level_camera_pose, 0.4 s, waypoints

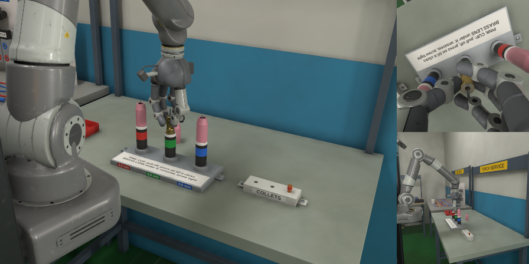R -61 421 1014, -1 100 0, -57 -1 82, 15, tips 0 -13 173, 30 -2 170, 0 25 179, -30 -3 170. Camera 570, 1 41 91, 100 -3 0
R485605504499600500443499582015t500500500i500500500m500500500r500500500

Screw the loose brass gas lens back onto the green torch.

R484605504500600500518500598000t500519490i500502501m500472490r500503502
